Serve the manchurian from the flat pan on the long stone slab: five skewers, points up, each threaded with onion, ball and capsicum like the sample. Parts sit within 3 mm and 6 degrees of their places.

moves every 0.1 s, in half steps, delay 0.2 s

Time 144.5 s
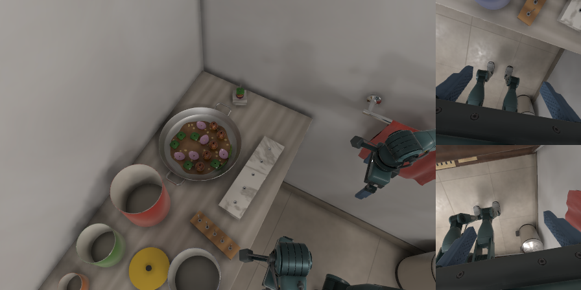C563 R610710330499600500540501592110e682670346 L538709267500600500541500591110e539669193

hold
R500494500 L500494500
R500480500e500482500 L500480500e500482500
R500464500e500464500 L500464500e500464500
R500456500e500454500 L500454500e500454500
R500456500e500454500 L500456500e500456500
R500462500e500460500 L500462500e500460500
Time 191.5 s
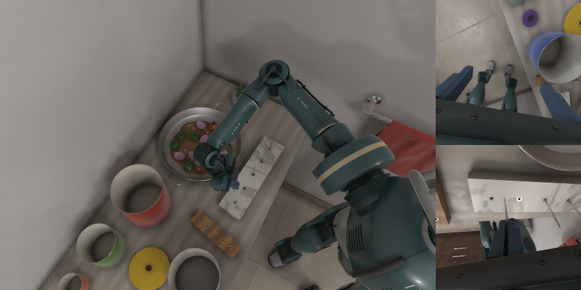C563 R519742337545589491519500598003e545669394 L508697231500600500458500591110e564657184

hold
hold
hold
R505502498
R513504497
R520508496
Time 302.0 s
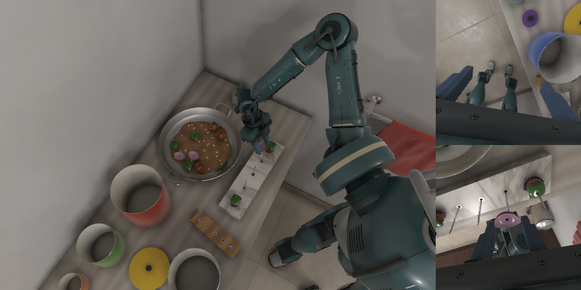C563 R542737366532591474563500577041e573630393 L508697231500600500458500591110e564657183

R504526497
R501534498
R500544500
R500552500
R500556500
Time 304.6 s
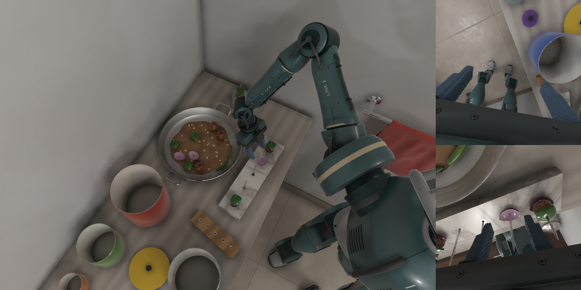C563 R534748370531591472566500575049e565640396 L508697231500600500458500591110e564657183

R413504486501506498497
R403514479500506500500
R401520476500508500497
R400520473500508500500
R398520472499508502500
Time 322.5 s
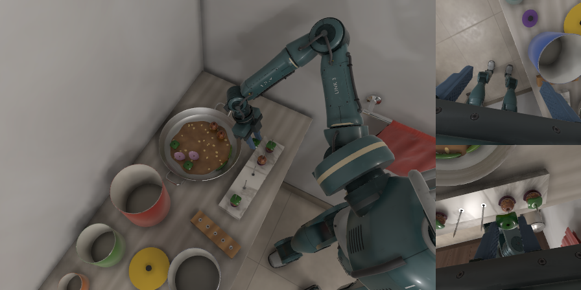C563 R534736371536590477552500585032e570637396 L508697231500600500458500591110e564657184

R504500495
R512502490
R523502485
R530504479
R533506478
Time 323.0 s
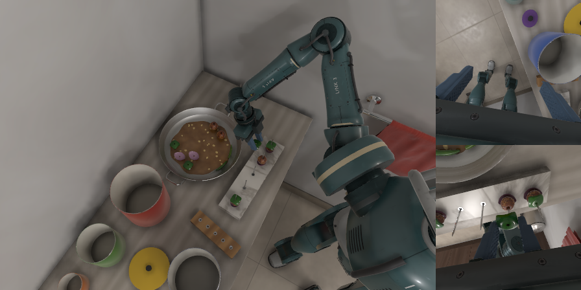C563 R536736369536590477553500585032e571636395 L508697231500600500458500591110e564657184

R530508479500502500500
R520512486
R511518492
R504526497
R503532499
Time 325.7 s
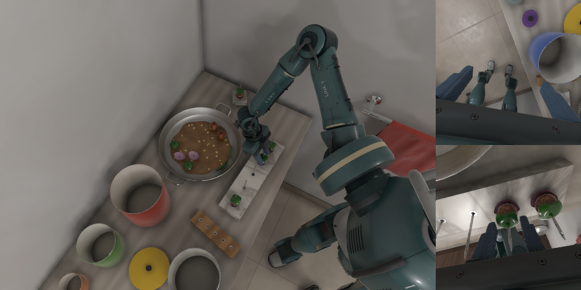C563 R541752366536591478553500585038e565642397 L508697231500600500458500591110e564657184

R455464524500504500500
R455472518500512500516
R456484512500520500500
R457496506500528500500
R457504501500534500500
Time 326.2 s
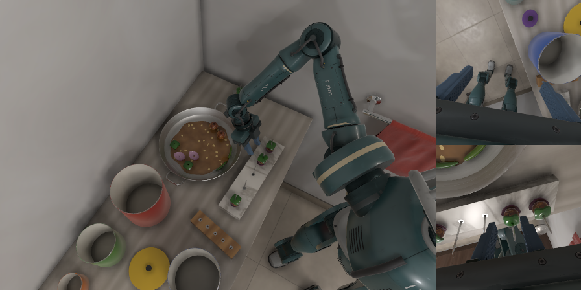C563 R530743371534591475560500580047e565642397 L508697231500600500458500591110e564657184

R457508497500538500500
R457510497500538500500
R457510497499536502500
R458508499501536503500
R458508499502536501500
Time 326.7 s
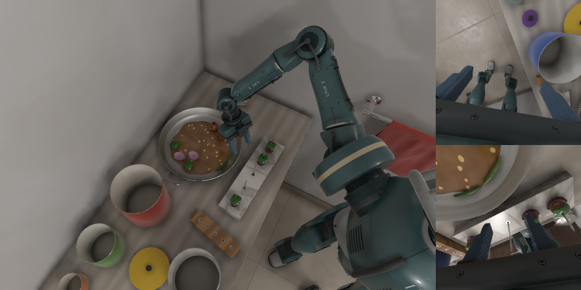C563 R519745370525590466581500558054e562646398 L508697231500600500458500591110e564657184

R456510498500538500500
R456510498500538500500
R458508499500536500500
R458508499501536503500
R457510501501538503500
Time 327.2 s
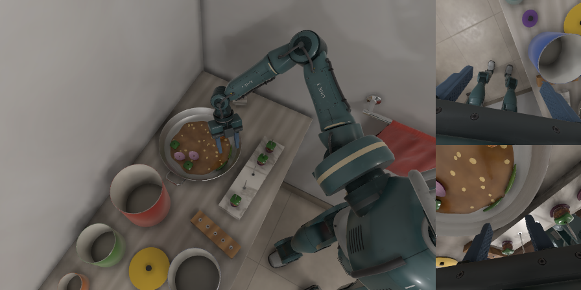C563 R508747370512590459596499527054e559650398 L508697231500600500458500591110e564657183

R457508501500538500500
R457508501500536500500
R457508501501536503500
R456510498499536502500
R455508500500538500500
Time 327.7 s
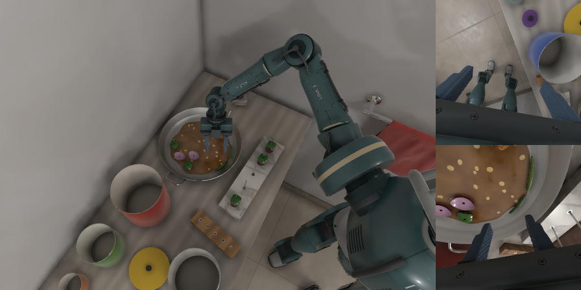C563 R496750370498591458600500493054e556652398 L508697231500600500458500591110e564657184

R457508501502538501500
R457508501502536501500
R456508503499536502500
R459508502499536502500
R462508501501532503500
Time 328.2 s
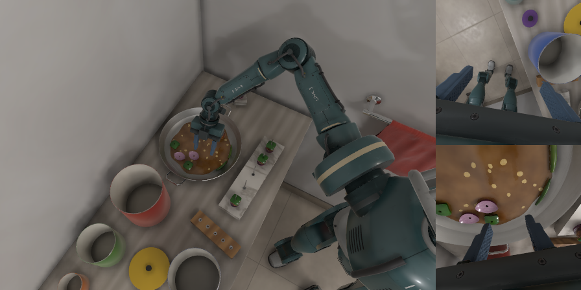C563 R484752370483591461591500459054e553656397 L508697231500600500458500591110e564657184

R470506501502526501500
R479504501500518500500
R488502501500510500500
hold
hold
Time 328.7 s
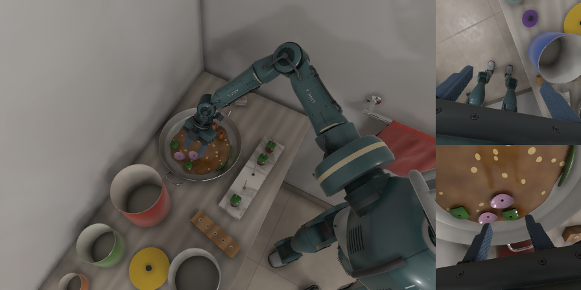C563 R476754371474591466579500439054e550658396 L508697231500600500458500591110e564657184

hold
R499506502
R499516502500498500500
R501532503500496500500
R501544503
R501546503500498500500
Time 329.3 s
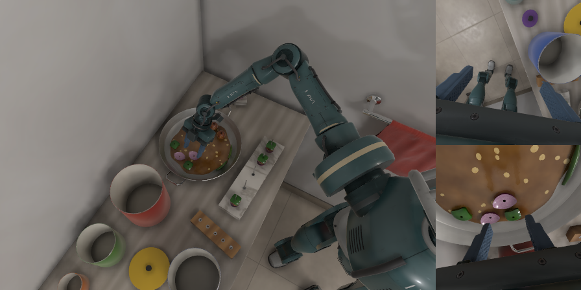C563 R476756371474591466579500439054e549660396 L508697231500600500458500591110e564657184

R501542503500496500500
R501530503
R499518502
R500508500
hold
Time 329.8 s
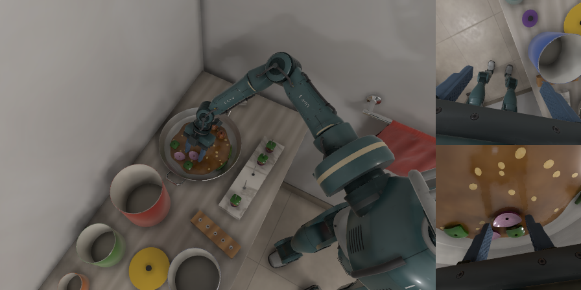C563 R476767371475591466580500441054e547667395 L508697231500600500458500591110e564657184

hold
R500500500502500501497
hold
R500498500500500500496
hold
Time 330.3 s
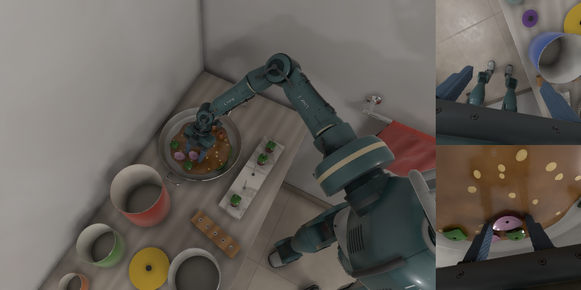C563 R476767371475591466580501441051e547667395 L508697231500600500458500591110e564657184

R500500500500500500497
hold
R500500500500500500497
hold
hold
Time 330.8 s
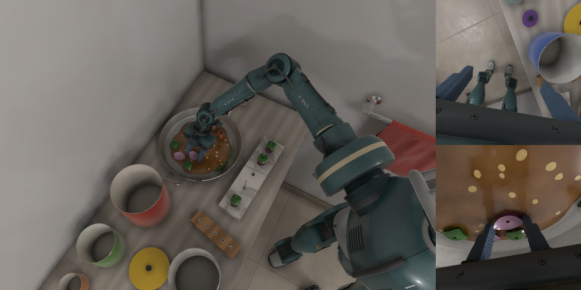C563 R476767371475591466580500441044e547667395 L508697231500600500458500591110e564657184

hold
hold
R500500500500500500497
R500500500500500500496
hold
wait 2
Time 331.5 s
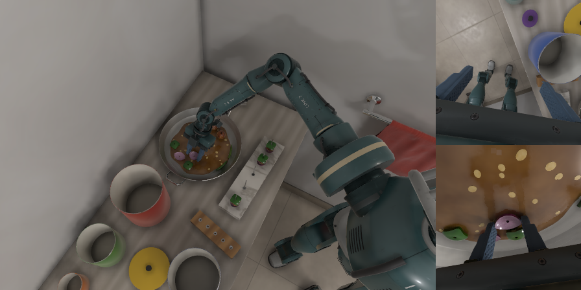C563 R476767371475591466580500441040e547667395 L508697231500600500458500591110e564657184

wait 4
R500492500
R500480500
R500460500
R502448496500498500500
R507446495500492500500
R514454489498484499500e522476506
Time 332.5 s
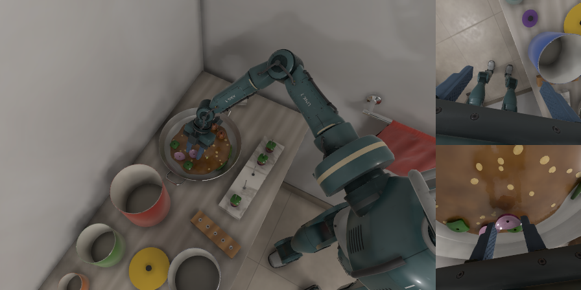C563 R476759371475591466581501441040e549662396 L508697231500600500458500591110e564657184

R520466481498474499500
R527478477498468499500
R531484477501464498500
R532486476501462498500
R532486476500462500500
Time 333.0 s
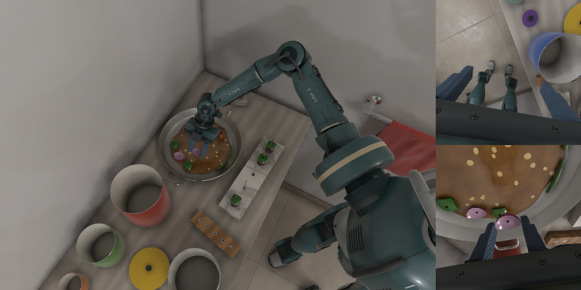C563 R482750367484591461593500462040e553657397 L508697231500600500458500591110e564657184

R532486476498462499500
R532486476498462499500
R532488476498462499500
R532488476500462500500
R532486476501464498500
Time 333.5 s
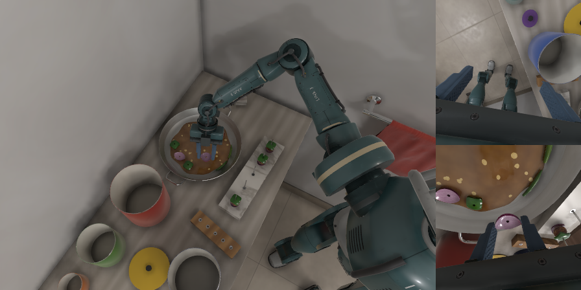C563 R491747360499590457600500497040e554655397 L508697231500600500458500591110e564657184

R534486477501464498500
R533486478498462499500
R533486478498462499500
R531486477500462500500
R531486477500462500500
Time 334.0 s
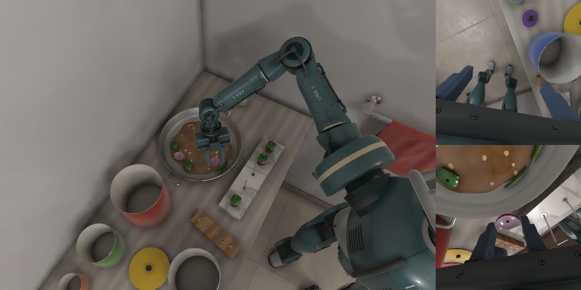C563 R500743354513590460595500532040e555654397 L508697231500600500458500591110e564657184

R533486478501462498500
R533488478501462498500
R531488477498462499500
R530486479498462499500
R530486479500464500500
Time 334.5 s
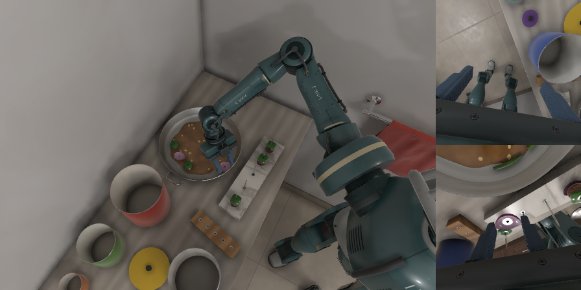C563 R509739348527591467577500563040e554655397 L508697231500600500458500591110e564657184

R529488481500466500500
R526488484498470499500
R519492489499478497500
R511494492501486498500
R504498495
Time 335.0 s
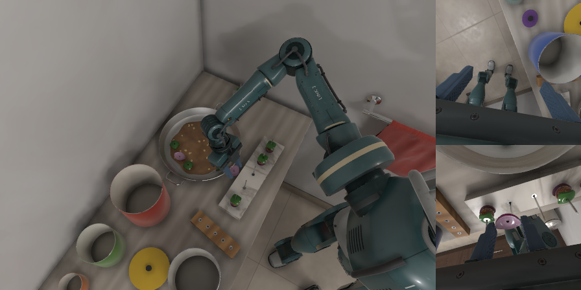C563 R516736344536590476555500584040e553655397 L508697231500600500458500591110e564657184

R503500499500498500500
hold
hold
R504500497
R512500493
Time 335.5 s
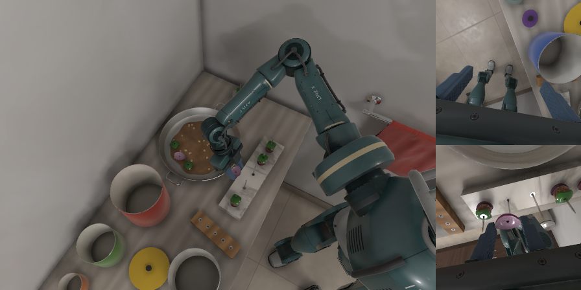C563 R517736344536590477553500585040e553656397 L508697231500600500458500591110e564657184

R524502487
R533502483
R534504481
R529508481
R521514488
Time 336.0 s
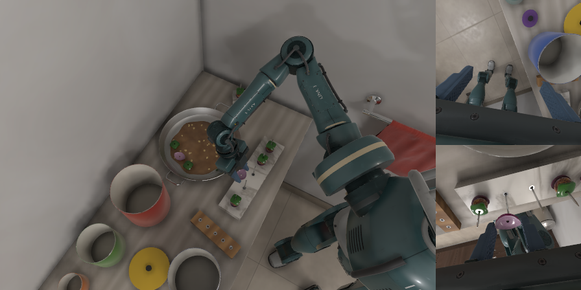C563 R523736340536591478553500585040e555653397 L508697231500600500458500591110e564657184

R512520495
R505528498
R500534500
R500544500
R500552500
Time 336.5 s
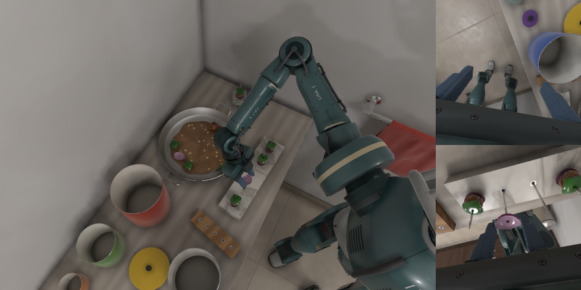C563 R526743338536591477553500585040e553655397 L508697231500600500458500591110e564657184

R498556499
R500556500
R500548500
R500538500
R500526500
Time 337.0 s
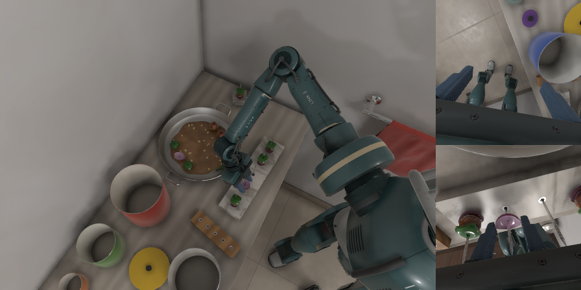C563 R526757338536590477554500584040e548663396 L508697231500600500458500591110e564657184

R498514499
hold
R500500500
hold
hold
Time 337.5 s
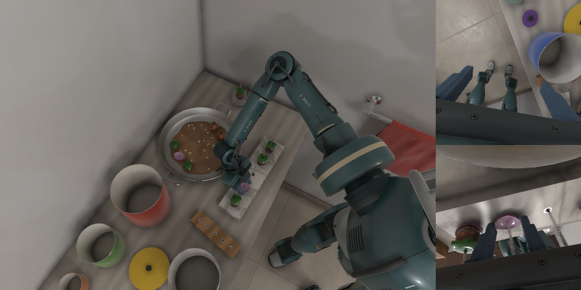C563 R526761338536590477554500584040e547665395 L508697231500600500458500591110e564657184

R500500500500498500511
hold
hold
hold
R497496501
R494490504
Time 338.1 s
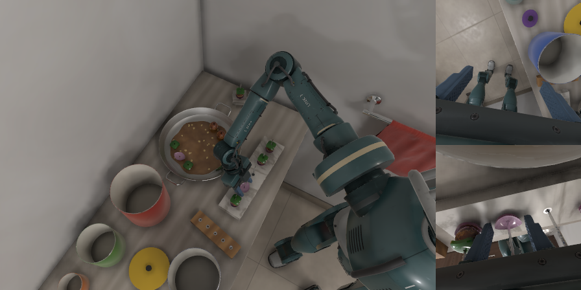C563 R526761338536590477553500585051e547666395 L508697231500600500458500591110e564657184

R486478511
R477464515
R470454521502500501500
R465448525
R464454536500502500497
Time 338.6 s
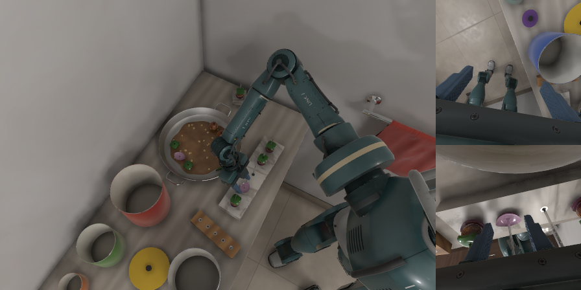C563 R522755341536591478553500585051e549662396 L508697231500600500458500591110e564657184

R467468549500506500496
R471486568500510500500
R475502583500514500497
R476514593500516500500
R476518598502516501497e507502504
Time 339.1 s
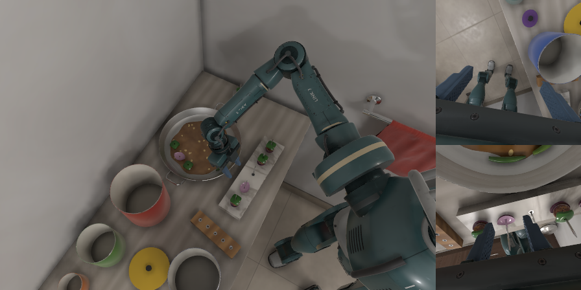C563 R513746356534591475559500581044e552656397 L508697231500600500458500591110e564657184

R476518599502516501500
R476518598502516501500
R480518595502514501500
R480516586500514500500
R484512568500512500500
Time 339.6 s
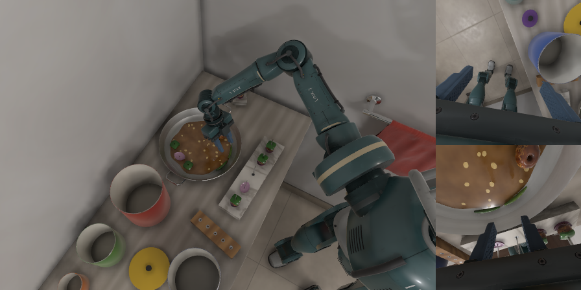C563 R506751383529591471570500571041e552658397 L508697231500600500458500591110e564657183

R488508547502508501500
R493504528
R497502510
hold
hold
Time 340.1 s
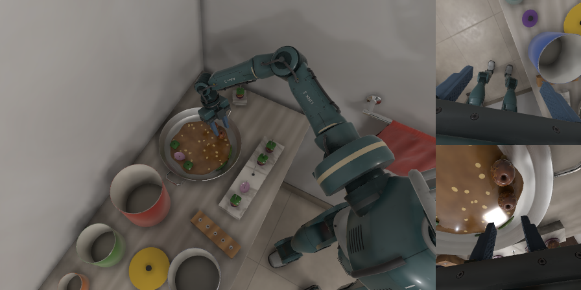C563 R503753394527591469575501567041e550662397 L508697231500600500458500591110e564657183

hold
R500506500
R499516502501502498500
R501528503
R501536503
R502540501
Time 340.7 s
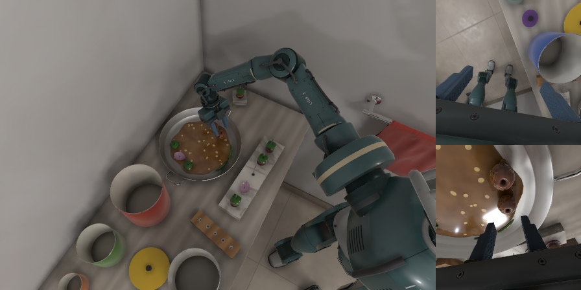C563 R503757394528591469575500566041e549664396 L508697231500600500458500591110e564657183

R501538503
R499528502
R499516502
R500506500
hold
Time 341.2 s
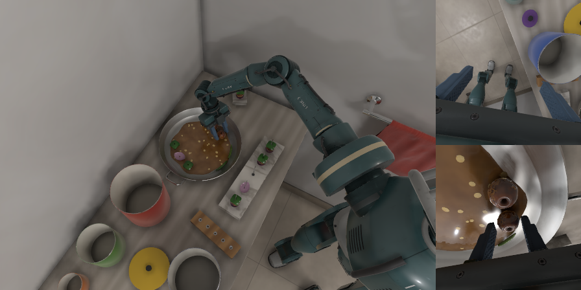C563 R503765394528591469575500566041e546669395 L508697231500600500458500591110e564657183

R500500500500500500497
R500500500500500500496
hold
R500498500500500500497
hold
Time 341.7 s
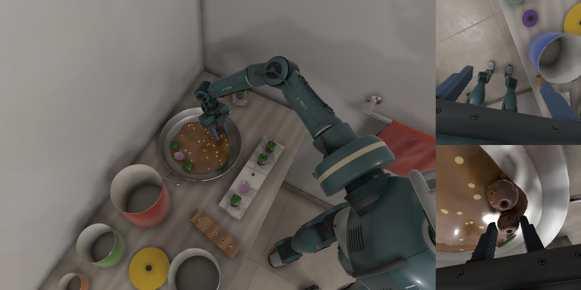C563 R504765394528591469575500566037e546669395 L508697231500600500458500591110e564657183

R500500500500500500497
hold
R500500500500500500497
hold
hold
R500500500500500500496
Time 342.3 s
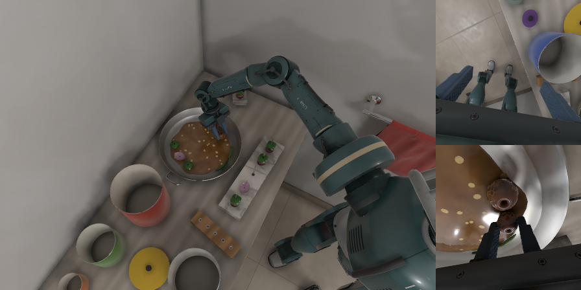C563 R504765394528591469575500566030e546669395 L508697231500600500458500591110e564657183

R500500500500500500509
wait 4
R500490500
R500478500
R499460497
R503448490498500499500
R508442475498498499500
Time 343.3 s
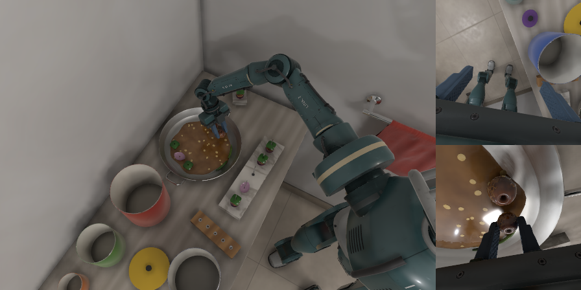C563 R503760394528591469575500566030e548666396 L508697231500600500458500591110e564657183

R511444454498494499500
R519452429498488499500
R524458411498486499500
R525464399498484499500
R526466397498484499500
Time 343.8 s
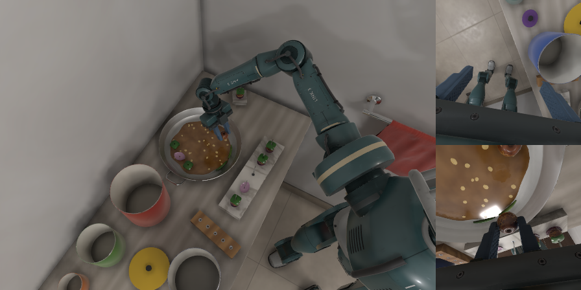C563 R508746380531591471570500572030e554655397 L508697231500600500458500591110e564657184

R527466395498484499500
R525466399498484499500
R524468407498484499500e499510502
R522472415497486501500
R516480436498490499500
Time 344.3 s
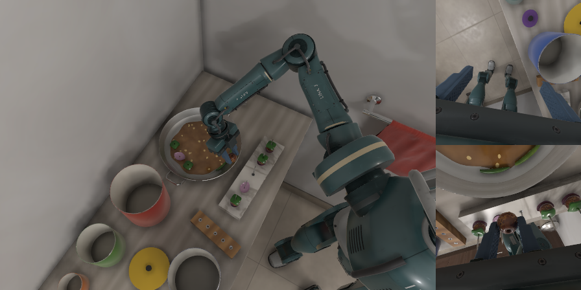C563 R515737353535591476558500582030e555652397 L508697231500600500458500591110e564657184

R510488462498494499500
R504494482
hold
R501500498500500500500
hold
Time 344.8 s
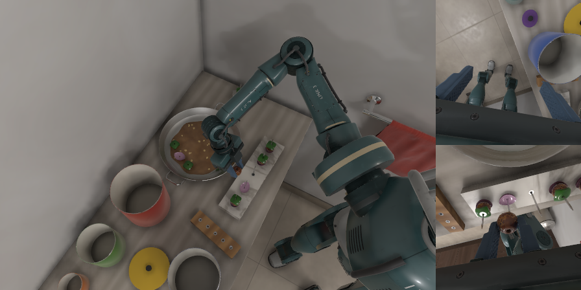C563 R517734344536590477553500585030e554654397 L508697231500600500458500591110e564657184

hold
R506500496
R515502492
R526502484
R534504481
R535508479
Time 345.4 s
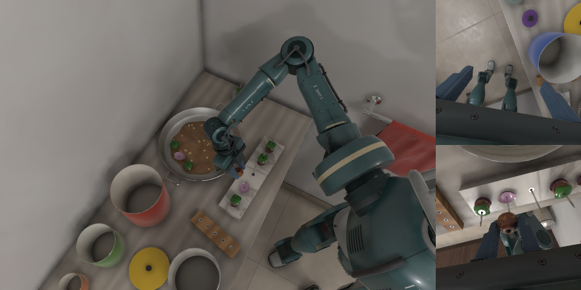C563 R520734342536590477553500585030e555653397 L508697231500600500458500591110e564657184

R529512483
R519520489
R511528496
R503538499
R498546499502498501500
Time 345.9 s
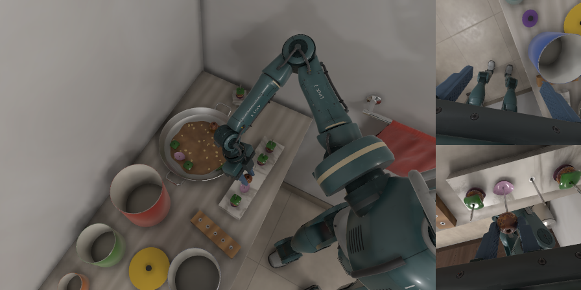C563 R527739338536590477553500585030e555653397 L508697231500600500458500591110e564657184

R497556501
R500562500
R500558500
R500546500
R500530500
